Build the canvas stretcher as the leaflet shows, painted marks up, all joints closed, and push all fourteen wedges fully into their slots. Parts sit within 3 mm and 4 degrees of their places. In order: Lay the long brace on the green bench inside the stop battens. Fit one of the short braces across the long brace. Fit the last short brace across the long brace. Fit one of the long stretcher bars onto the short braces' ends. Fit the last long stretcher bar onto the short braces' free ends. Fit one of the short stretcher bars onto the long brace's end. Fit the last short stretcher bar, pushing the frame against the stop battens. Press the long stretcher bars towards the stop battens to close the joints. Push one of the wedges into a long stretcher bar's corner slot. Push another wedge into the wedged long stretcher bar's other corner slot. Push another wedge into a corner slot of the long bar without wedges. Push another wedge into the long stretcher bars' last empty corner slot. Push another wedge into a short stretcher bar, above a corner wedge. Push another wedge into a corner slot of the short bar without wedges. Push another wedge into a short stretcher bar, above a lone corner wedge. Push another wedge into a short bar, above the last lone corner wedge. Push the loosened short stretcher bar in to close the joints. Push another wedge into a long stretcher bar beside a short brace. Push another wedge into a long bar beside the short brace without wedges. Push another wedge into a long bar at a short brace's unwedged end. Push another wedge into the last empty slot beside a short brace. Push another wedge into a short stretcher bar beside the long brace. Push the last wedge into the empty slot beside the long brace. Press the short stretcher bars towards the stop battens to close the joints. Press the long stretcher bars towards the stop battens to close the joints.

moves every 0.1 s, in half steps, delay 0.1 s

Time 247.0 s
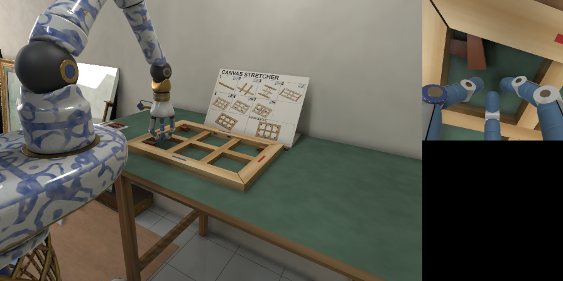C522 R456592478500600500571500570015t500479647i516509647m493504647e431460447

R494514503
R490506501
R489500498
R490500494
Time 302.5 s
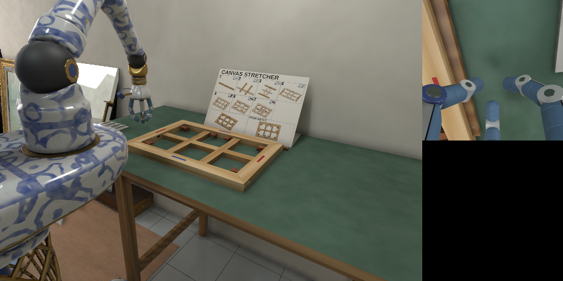C522 R424584513501600500470501595028t500479647i519512647m481511647e417466455

R394500530501534498500
R408502527501528498500
R421506523500524500500
R434510521500520500500
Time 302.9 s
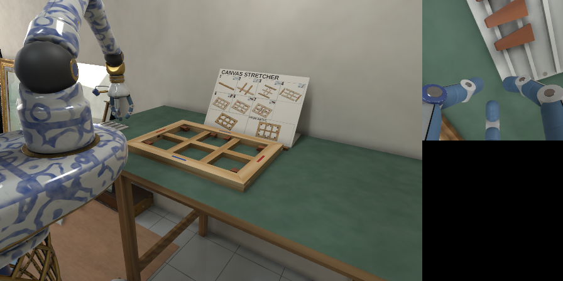C522 R401584519502600499495501600028t500479647i519512647m481511647e403470457

R460510513500512500500
hold
hold
hold
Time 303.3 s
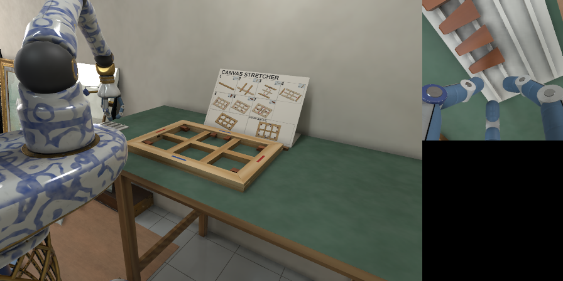C522 R392585521502600499505501600028t500479647i519512647m481511647e397474458

Ri502501500m492505500
hold
Rm493504500
hold
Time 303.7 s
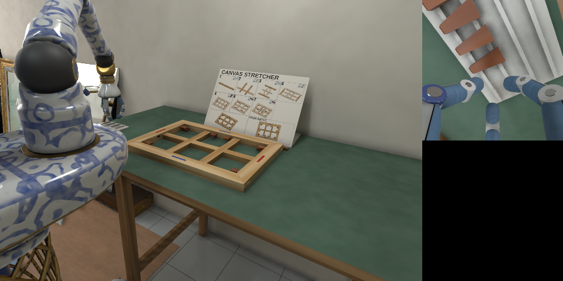C522 R392585521501600499504501600033t500479647i521512647m476514647e397474458

hold
hold
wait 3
R484512495e486502496
R469522489e477504496
